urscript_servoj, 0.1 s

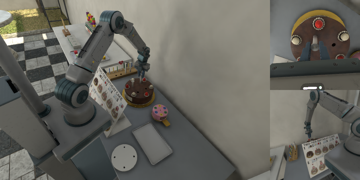R joints -15 50 -13 91 15 41 -22, 625 61 169, 0 0 -100, 30 -96 0, 21. Torso joints 609. Base. Camera -86 -489 882, 54 46 -70, 69 -72 6
servoj([-0.2639, 0.8778, -0.2271, 1.5805, 0.2622, 0.7101, -0.3824])
rq_move(206)
set_torso([0.609])
set_base([0.000, 0.000, 0.0000])

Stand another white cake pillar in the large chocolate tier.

servoj([-0.2567, 0.9115, -0.2165, 1.5765, 0.2680, 0.6786, -0.3862])
rq_move(215)
set_base([0.000, 0.000, -0.0003])
